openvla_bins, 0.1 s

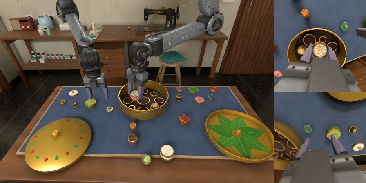R -196 23 827, 3 80 60, -100 3 2, 70. L -9 11 791, -8 86 51, -77 -38 52, 49. Base. Camera 596, -3 -80 -60

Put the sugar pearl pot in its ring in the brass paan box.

115 129 132 128 130 130 190 119 122 139 125 133 132 106 128 128 128
